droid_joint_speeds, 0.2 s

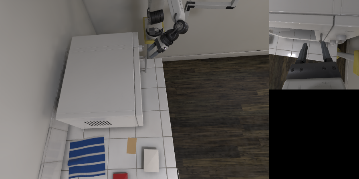R joints -13 -4 123 -50 72 112, 450 -60 296, 15 -71 -69, -98 -20 0, 39. Camera 932 -120 898, -41 -5 -91, 3 100 -7

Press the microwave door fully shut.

[-0.30, -0.04, -0.36, 0.49, 0.36, -0.19, 0.12]
